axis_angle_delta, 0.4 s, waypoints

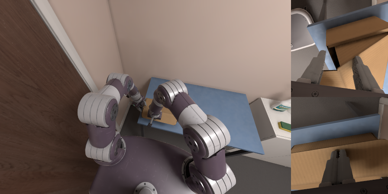R 374 37 967, 21 -1 -98, 0 100 -1, 4. L 443 152 960, 7 -26 -96, 89 -41 17, 54. Base. Camera 13 19 1764, 55 14 -82, 24 -97 0

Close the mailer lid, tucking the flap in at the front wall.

right position: -0.2 -1.1 2.2; rotation: -0.30 -0.26 0.92 14.9; gripper: 1.3
left position: 0.1 0.1 0.8; rotation: -0.29 0.08 0.95 0.3; gripper: 5.4
base: 0.0 0.0 0.0
